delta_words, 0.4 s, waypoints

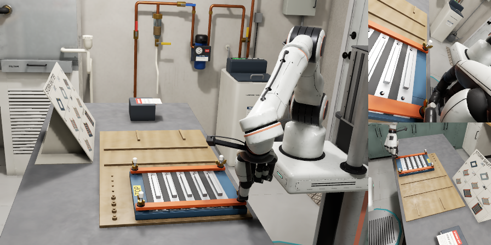R 194 583 1040, -1 100 0, 18 0 98, 0, tips 25 60 152, 25 88 155, 9 64 89, -15 61 79, -31 59 72. Base. Camera 645, 2 34 94, 100 -5 0

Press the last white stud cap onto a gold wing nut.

R right 0 tipaway 0t500506499i501492497m500500500r500500499l500501500 B500500500
